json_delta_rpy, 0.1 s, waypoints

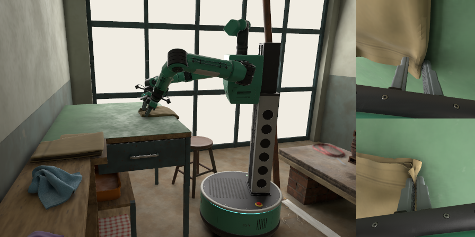R 716 -81 823, 18 49 -85, 61 -73 -30, 5. L 662 69 825, 48 -23 -85, -10 95 -31, 22. Base. Camera 331 1747 1225, 7 -97 -25, -100 -8 1

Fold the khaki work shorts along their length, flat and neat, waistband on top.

{"right": {"position": {"x": 1.3, "y": -2.0, "z": 0.0}, "rotation": {"roll": -0.9, "pitch": 0.1, "yaw": 0.0}, "grip": 0.20}, "left": {"position": {"x": -1.1, "y": 1.4, "z": 1.2}, "rotation": {"roll": 0.4, "pitch": 1.1, "yaw": 0.5}}, "base": {"forward": -0.4, "left": 0.1, "turn_left": 0.0}}
